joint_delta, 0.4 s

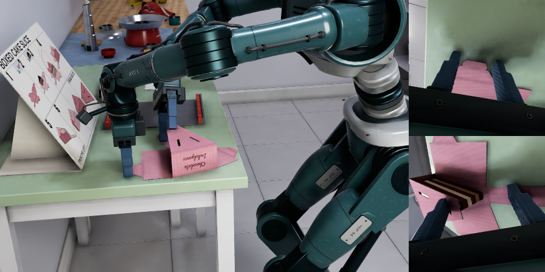R joints 73 32 -93 97 -81 44 35, 438 23 43, -3 66 -75, 32 -70 -63, 82. L joints 88 29 -108 81 91 -70 59, 521 153 13, 0 0 -100, 13 -99 0, 46. Torso joints 323. Base. Camera 321 1264 555, 2 -92 -39, -100 -1 -4

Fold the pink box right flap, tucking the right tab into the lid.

R492497499491502496491501 L498499500496499502498497 B500500500
